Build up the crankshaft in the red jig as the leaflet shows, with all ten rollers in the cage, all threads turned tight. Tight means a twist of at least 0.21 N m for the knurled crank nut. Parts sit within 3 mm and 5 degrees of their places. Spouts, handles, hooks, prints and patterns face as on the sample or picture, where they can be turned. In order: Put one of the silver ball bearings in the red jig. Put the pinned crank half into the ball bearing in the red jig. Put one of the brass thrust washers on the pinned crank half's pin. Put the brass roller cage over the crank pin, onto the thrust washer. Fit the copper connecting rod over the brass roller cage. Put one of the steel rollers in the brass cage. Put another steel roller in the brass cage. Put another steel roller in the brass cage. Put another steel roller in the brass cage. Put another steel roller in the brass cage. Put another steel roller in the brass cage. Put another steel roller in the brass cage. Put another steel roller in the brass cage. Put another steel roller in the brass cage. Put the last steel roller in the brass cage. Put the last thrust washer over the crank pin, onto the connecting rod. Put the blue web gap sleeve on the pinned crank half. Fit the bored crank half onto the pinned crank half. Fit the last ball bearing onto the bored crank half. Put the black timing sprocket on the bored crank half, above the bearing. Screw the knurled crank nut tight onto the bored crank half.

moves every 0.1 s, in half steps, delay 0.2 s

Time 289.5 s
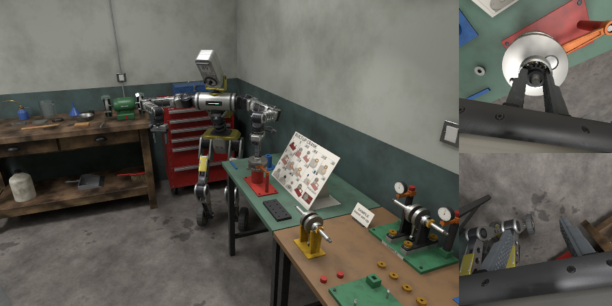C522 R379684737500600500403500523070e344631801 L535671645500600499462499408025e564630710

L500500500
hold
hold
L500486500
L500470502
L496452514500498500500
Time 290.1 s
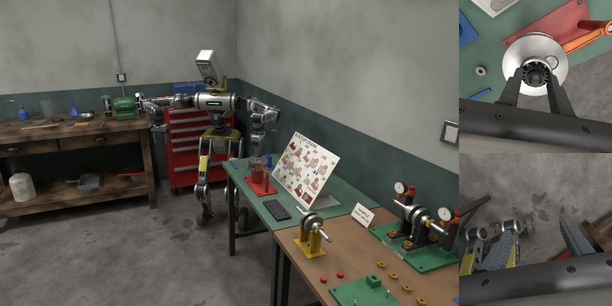C522 R379684737500600500403500523070e344631801 L535669645500600500461500408037e564629710

L492446529500496500513
L487480555500492500500
L482526580500490498500
L480552592502490500500
L480558592502490500500
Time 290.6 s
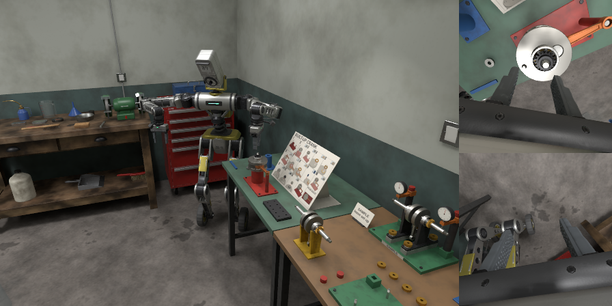C522 R379684737500600500403500523070e344631801 L533662654500600500465500406050e571628714

L478560592500488500500
L478560592502488500500
L479562588502490500500
L482564578502492500500
L487568557502494502500
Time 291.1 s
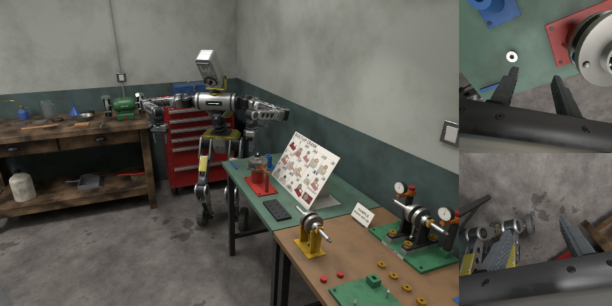C522 R379684737500600500403500523070e344631801 L528677679501600500475500403050e583634726

L492572533502496502500
L496572516500498500500
L500568504e498512500
L500560500
L500548500
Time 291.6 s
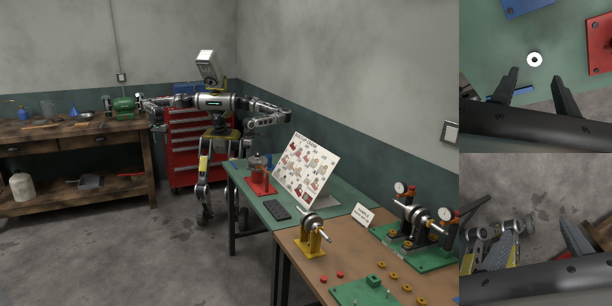C522 R379684737500600500403500523070e344631801 L525696690500600500479500402050e585639730

L500532502
L500516500
hold
hold
hold
